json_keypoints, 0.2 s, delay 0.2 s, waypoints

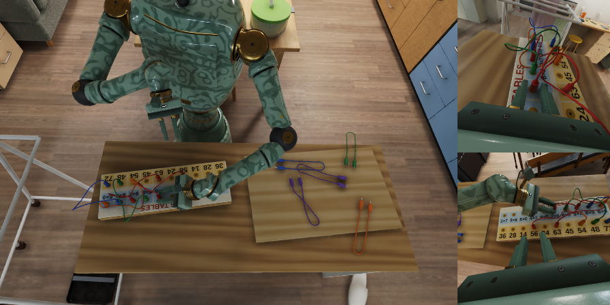R 385 71 1077, 54 38 -75, 58 -81 1, 25. L 556 89 934, 30 -82 -50, -94 -35 0, 25. Base. Camera 763 375 1849, -45 -12 -89, -33 94 4
{"right": {"points": [320.9, 25.9, 1167.6, 372.5, 89.3, 1077.0, 398.5, 53.1, 1077.4]}, "left": {"points": [519.9, 186.6, 993.6, 534.7, 81.0, 934.1, 577.2, 96.6, 934.1]}, "base": [0.0, 0.0, 0.000]}

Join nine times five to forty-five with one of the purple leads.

{"right": {"points": [321.2, 26.6, 1167.2, 372.8, 90.0, 1076.5, 398.8, 53.8, 1077.0]}, "left": {"points": [518.8, 189.3, 995.9, 533.3, 83.8, 935.9, 576.7, 99.6, 936.4]}, "base": [0.1, -0.3, 0.000]}
